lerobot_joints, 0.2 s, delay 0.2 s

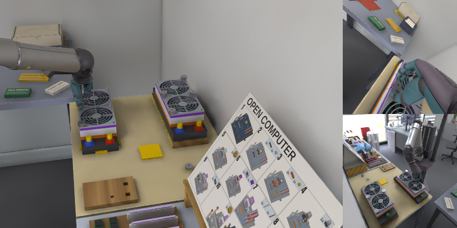R joints 4 20 26 95 30 53 -79, 473 241 100, 0 -1 -100, 12 99 -1, 36, tips 15 21 124, 24 72 125, 7 72 126, -10 40 66, -21 39 60. Torso joints 501. Base. Camera 245 -1001 848, 36 76 -54, 91 -41 2
{"j1.pos": 3.7, "j2.pos": 20.1, "j3.pos": 26.2, "j4.pos": 95.0, "j5.pos": 29.9, "j6.pos": 52.8, "j7.pos": -78.7, "grip.pos": 38, "thumb_x.pos": 15.2, "thumb_y.pos": 21.1, "thumb_z.pos": 124.5, "index_x.pos": 23.8, "index_y.pos": 72.4, "index_z.pos": 125.5, "middle_x.pos": 6.5, "middle_y.pos": 72.1, "middle_z.pos": 125.5, "ring_x.pos": -10.0, "ring_y.pos": 40.0, "ring_z.pos": 65.9, "little_x.pos": -21.4, "little_y.pos": 39.0, "little_z.pos": 59.5, "t1.pos": 501.0, "forward.pos": 0.0, "left.pos": 0.0, "turn_left.pos": 0.0}

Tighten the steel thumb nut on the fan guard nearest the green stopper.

{"j1.pos": 0.4, "j2.pos": 39.2, "j3.pos": 34.2, "j4.pos": 69.9, "j5.pos": 13.0, "j6.pos": 90.7, "j7.pos": -113.6, "grip.pos": 38, "thumb_x.pos": 14.9, "thumb_y.pos": 20.4, "thumb_z.pos": 124.5, "index_x.pos": 23.4, "index_y.pos": 72.9, "index_z.pos": 125.4, "middle_x.pos": 6.5, "middle_y.pos": 72.6, "middle_z.pos": 125.5, "ring_x.pos": -10.1, "ring_y.pos": 40.6, "ring_z.pos": 65.6, "little_x.pos": -21.1, "little_y.pos": 39.0, "little_z.pos": 59.6, "t1.pos": 501.0, "forward.pos": -0.1, "left.pos": 0.0, "turn_left.pos": 0.0}
